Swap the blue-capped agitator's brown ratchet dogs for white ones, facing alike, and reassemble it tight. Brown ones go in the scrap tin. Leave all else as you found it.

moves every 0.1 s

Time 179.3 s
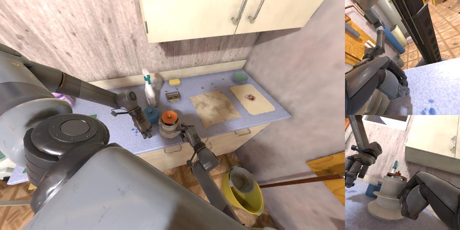C554 R512648330442557558492425565000t524544580i524548624m506544575r487540567e568625205 L466647325500600500433500575020t517473624i525438625m506435625r487460559e404539311 E530554

L523458512500479500500r500499498
Ri500494498 L529456516500474500500r500499498
L533455518500472500500t501485496i499508498m500508497
L537458519499472500500t501483495i499509497m500509496r500499499
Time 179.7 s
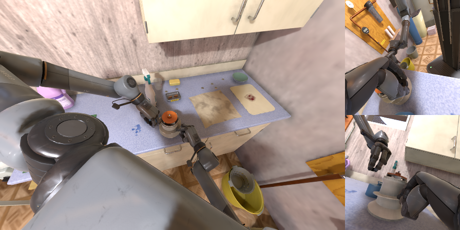C554 R512648330442557558492425565000t524544580i524548624m506544575r487540567e568625205 L479628332500600501410499544020t517473624i525439625m506435625r487459557e401532304 E530554

L541464521499471499500t501482495i499510497m500510496
Ri500494498 L544471523500471499500t501481494r500498499
L544478522500473500500
L539485519500478500500
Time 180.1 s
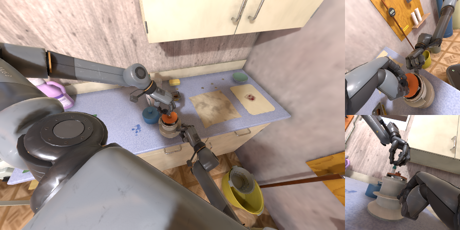C554 R512648330442557558492425565000t524544581i523547624m506544575r487540567e568625205 L495617340500600500400500508019t516473624i525439625m506435624r486457556e402532307 E530554

L529492515500484499500
R500504500 L517497509500490499500t501484496i499508497m500508497
L506499504t501485496
Lt501486497i499507498m500507498
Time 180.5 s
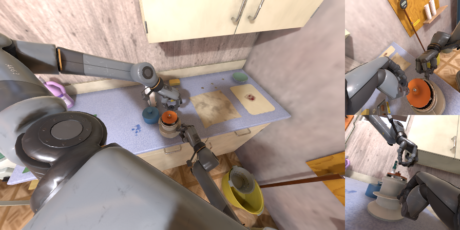C554 R512648330442557558492425565000t524544581i523547624m506544575r487540567e568625205 L504614344500600500400500492020t516473624i525439625m506435624r486457556e405533312 E530554

hold
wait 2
L500500500
hold
L499503499
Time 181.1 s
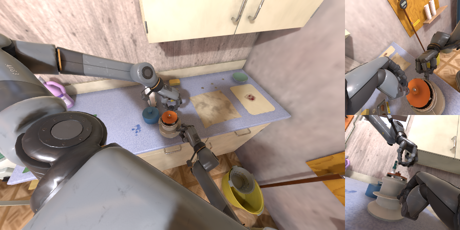C554 R512648330442557558492425565000t524544581i523547624m506544575r487540567e568625205 L503614344500600500400500492020t516473624i525439625m506435625r486457556e405533311 E530554

L496509495
L494514493
L494514493
L495510494
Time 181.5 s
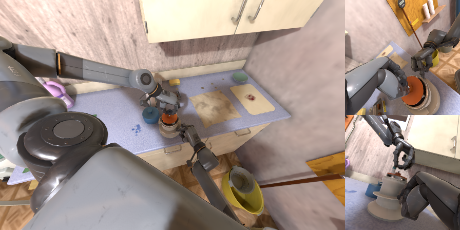C554 R512648330442557558492425565000t524544581i523547624m506544575r487540567e568625205 L501620341500600500400500492020t516473624i525439625m506435625r486457556e405534311 E530554

hold
hold
L500501501
Ri500495498
L500501500
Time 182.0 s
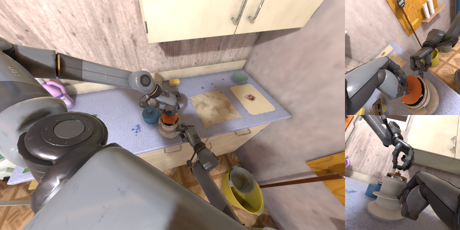C554 R512648330442557558492425565000t524544581i523547624m506544575r487540567e568625205 L501620340500600500400500492020t516473624i525439625m506435625r486457556e404534310 E530554

L500503500
Ri500496498 L500504500
L500504501
L500504501
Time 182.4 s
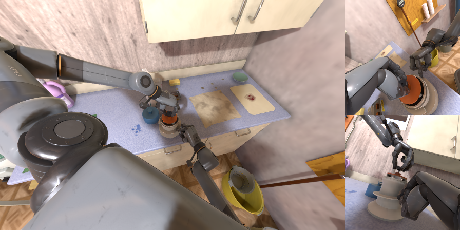C554 R512648330442557558492425565000t524543581i523547624m506544575r487540567e568625205 L501622340500600500400500492020t516473624i525439625m506435625r486457556e405534311 E530554

Ri500497499 L500504501
L500504501
R500500501500500500500i500497498 L500500501t502483495i499508497m500509496
R500500501i500495497 Lt502482495i499509497
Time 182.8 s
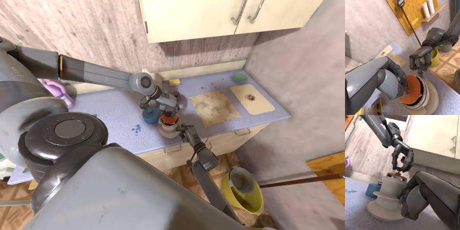C554 R512648330442557558492425565000t524543581i523547624m506544575r487540567e568625205 L501622341500600500400500492020t516473624i525439625m506435625r486457556e405534311 E530554

hold
Ri500498499
Ri500498499 Lt501482495
hold
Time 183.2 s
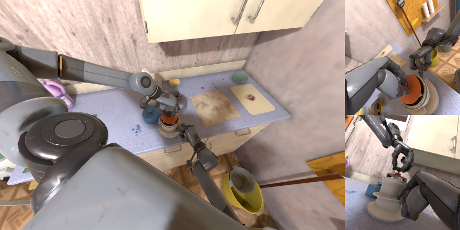C554 R512648330441557558492425565000t523543581i523546623m506544575r487540567e568625205 L501622341500600500400500492019t517473624i525439625m506435624r486457556e405534311 E530554

Ri500499499 Lt501484495i499508497m500508497
Lt501486497i500507498m500507498
Ri500500499
Ri500501500
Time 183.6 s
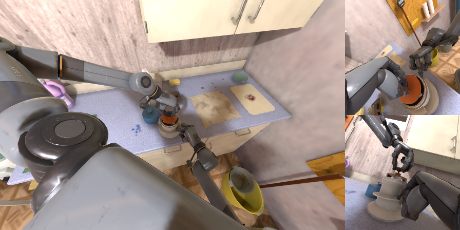C554 R512648330441557558492425565000t523543581i523546623m506544575r487540567e568625205 L501622341500600500400500492020t517473624i525439625m506435625r486457556e405534311 E530554

L500501500
Ri500502500
Ri500502500
Ri500503500
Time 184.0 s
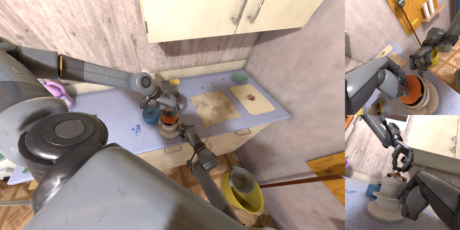C554 R512648330441557558492425565000t524543581i523547624m506544575r487540567e568625205 L501622341500600500400500492020t517473624i525439625m506435625r486457556e405534311 E530554

L500500500
Ri500503501 L500499500
Ri500503501 L500499500500500501500
L501498500
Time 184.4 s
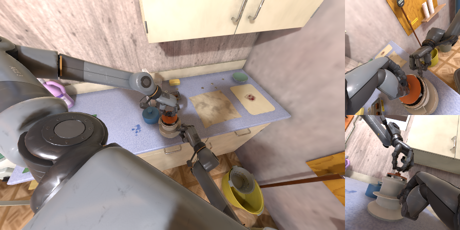C554 R512648330442557558492425565000t524543581i524548624m506544575r487540567e568625205 L501622340499600500400499492020t517473624i525439625m506435625r486457556e405534311 E530554

Ri500502500
hold
Ri500502500
Ri500503500
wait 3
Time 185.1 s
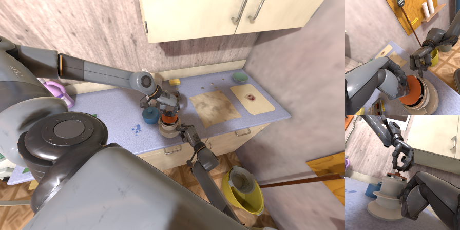C554 R512648330442557558492425565000t524544581i524549624m506544575r487540567e568625205 L501621340499600500400499492020t517473624i525439625m506435625r486457556e405534311 E530554

hold
Ri500503500
hold
Ri500503501
hold
Ri500503500
Ri500501500 L500502499
L500504499
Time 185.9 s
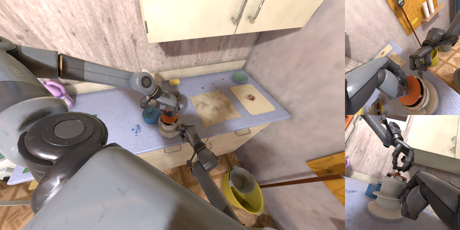C554 R512648330442557558492425565000t524544580i524549624m506544575r487540567e568625205 L501622340499600500400499492020t517473624i525439625m506435625r486457556e405534311 E530554

Ri500502500 L500505500
Ri500501500 L500505500t500485496
L500500500t500483495i499508497m500508497
hold
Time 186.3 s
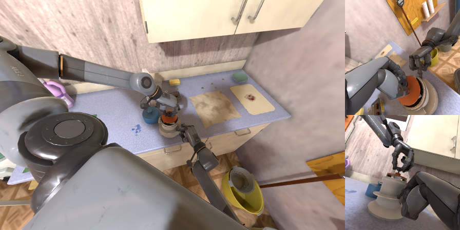C554 R512648330442557558492425565000t524544581i524549624m506544575r487540567e568625205 L501622340499600500400499492020t516473624i525439625m506435624r486457556e405534312 E530554

Ri500502500 L500500501t501483495
Ri500502500
hold
hold
Ri500503500 Lt501486496i500506498m500507497
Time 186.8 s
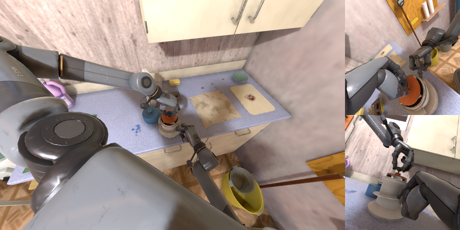C554 R512648330442557558492425565000t524544581i524549624m506544575r487540567e568625205 L501622340499600500400499492020t516473624i525439624m506435624r486457556e405534311 E530554

Ri500503500 L500501500
Ri500503500
Ri500503500 Lm500507498
Ri500503500
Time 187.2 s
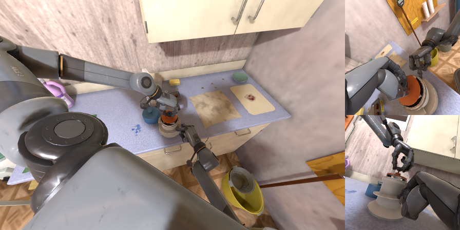C554 R512648330442557558492425565000t524544581i524549624m506544575r487540567e568625205 L501622340499600500400499492020t516474624i525439624m506435624r486457556e405534311 E530554

Ri500503500
Ri500503500 Lt502484496i500507498m500508497
Ri500503500 L500501500t502482496i499508498m500509497
Ri500503500 Lt502486497i500507498m500507497
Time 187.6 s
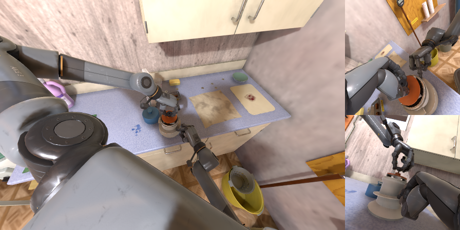C554 R512648330442557558492425565000t524544581i524549624m506544575r487540567e568625205 L501622340499600500400500492020t516473624i525439625m506435624r486457556e405534311 E530554

L500502500
Lt501484496i499508497m500508497
Lt501482495i499509497m500509497
L500500500t501480494
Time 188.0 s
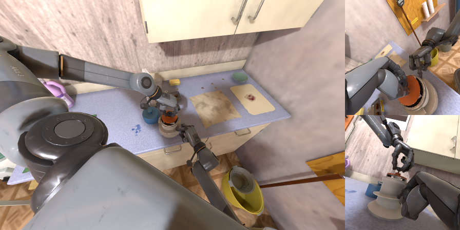C554 R512648330442557558492425565000t524544581i524549624m506544575r487540567e568625205 L501622340500600500400500492019t517473624i525439625m506435624r486457556e405534312 E530554

Ri500503500
Ri500503500 L499500500
Ri500503500 L499499500t501486497i500507498m500507498
Ri500503500 L500499501
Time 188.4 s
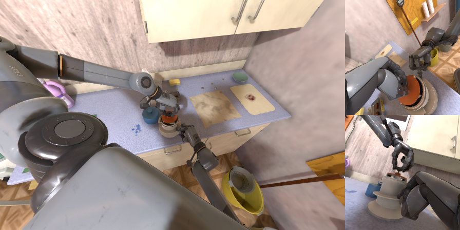C554 R512648330442557558492425565000t524544581i524549624m506544575r487540567e568625205 L501622340499600500400499492019t516473624i525439625m506435624r486457556e405534311 E530554

Ri500503500 L501500501
Ri500503500 L501501501
Ri500503500 L501502500
Ri500504500 L500503500
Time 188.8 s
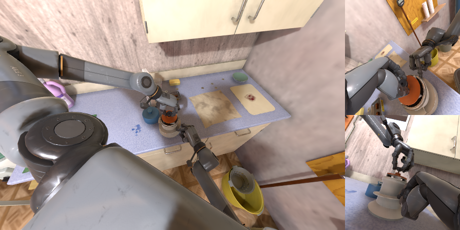C554 R512648330442557558492425565000t524544581i524549624m506544575r487540567e568625205 L501622340500600500400500492020t516473624i525439625m506435625r486457556e405534311 E530554

L500502500t502484496m500508497
Lt502482495i499508497m500509497
Ri500503500 L501500501t502480494i499509496
L501500500i499509497
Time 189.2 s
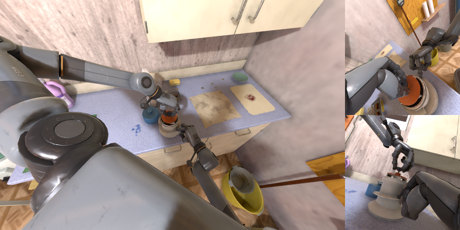C554 R512648330442557558492425565000t524544581i524549625m506544575r487540567e568625205 L501622341499600500400499492019t516473624i525440624m506435624r486457556e405534312 E530554

hold
L501499498t501486496i500506498m500507497
L501499498t501487497
L500501499
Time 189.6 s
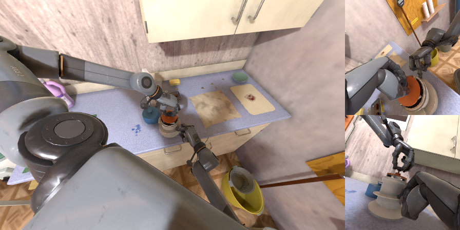C554 R512648330442557558492425565000t524544581i524549624m506544575r487540567e568625205 L501622340499600500400499492020t516473624i525439624m506435624r486457556e405534311 E530554

L500502499
L500502500
L500502500
L499502501t502485496i500507498m500507498
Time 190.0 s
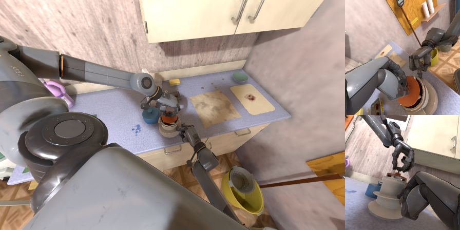C554 R512648330442557558492425565000t524544581i524549625m506544575r487540567e568625205 L502622340500600500400500492020t516474624i525439624m506435624r486457556e405535312 E530554

L500502500t502483496i499508498m500508498
L500503500t502481494m500509497
Lt501480494i499509497
Ri500503500
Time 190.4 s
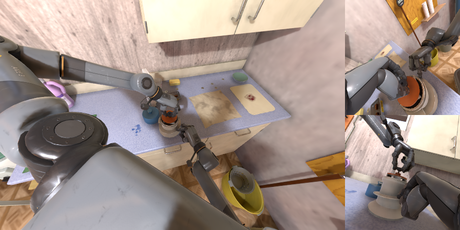C554 R512648330442557558492425565000t524544581i524549625m506544575r487540567e568625205 L502623340500600500400500492019t517473624i525439625m506435624r486457556e405535312 E530554

Lt501481495i499510497
hold
L500501501
hold
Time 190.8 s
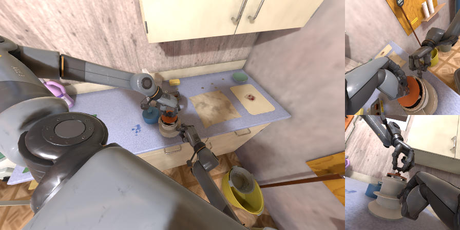C554 R512648330442557558492425565000t524544581i524549625m506544575r487540567e568625205 L502622340499600500400500492019t517473624i525439625m506436624r486457556e405535312 E530554

Ri500503500 L500502500
Ri500503500 L499502501
Ri500503500
Ri500503500 L498500501
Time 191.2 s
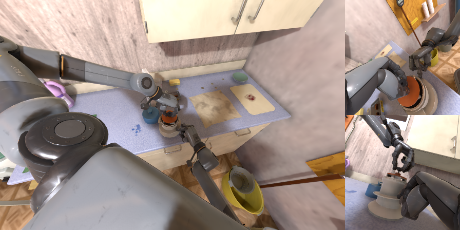C554 R512648330442557558492425565000t524544581i524549625m506544575r487540567e568625205 L502622340500600500400500492019t517473624i525439625m506435624r486457556e405535312 E530554

Ri500503500
Ri500503500 L498500500
Ri500503500 L497499500t501483495i499508497m500508497
Ri500503500 L498500501t501484496
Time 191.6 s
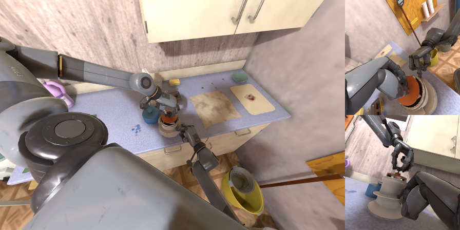C554 R512648330442557558492425565000t524544581i524549625m506544575r487540567e568625205 L501622340499600500400499492019t516473624i525439625m506435624r486457556e405534311 E530554

Ri500503500 L500501500t501486497i500507498m500507498
Ri500503500 L501502500
Ri500503500 Li500506498
Ri500503500 L501502500t501484496i500507498
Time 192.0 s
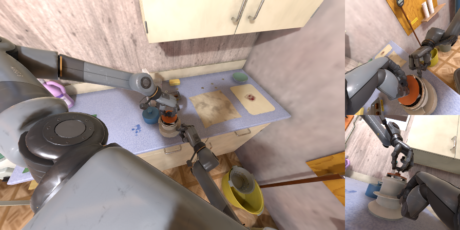C554 R512648330442557558492425565000t524544581i524549625m506544575r487540567e568625205 L501622340500600500400500492020t516474624i525440625m506436624r486457556e405534311 E530554

Ri500503500 Lt501482495i500507497m500507497
Ri500503500 L500500501t502480494i499508497m500508497
Ri500503500 L500500502i499509497
Ri500503500
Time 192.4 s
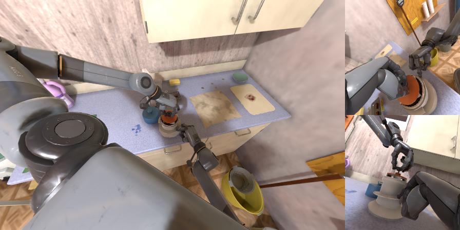C554 R512648330442557558492425565000t524544581i524549625m506544575r487540567e568625205 L501622340499600500400499492019t516473624i525440624m506435624r486457556e405534311 E530554

Ri500503500 L501499502t501482495i499508497
Ri500503500 Lt501481495i499509497m500509497
Ri500503500 L501501501t501484495i500508497m500508497
Ri500503500 L500502500t501486497i500506498m500507498
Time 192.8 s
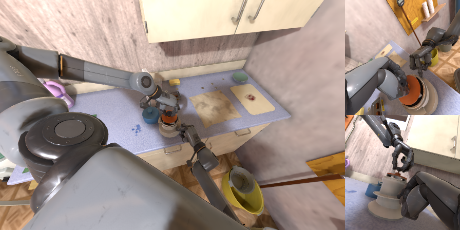C554 R512648330442557558492425565000t524544581i524549624m506544575r487540567e568625205 L501622341499600500400499492019t516473624i525439624m506435624r486457556e405534311 E530554

Ri500503500 L500502499
Ri500503500 Lt501484496i500507498m500508497
Ri500503500 L499502499t502482495i499508497
Ri500503500 Lt502480494i499509497m500509496
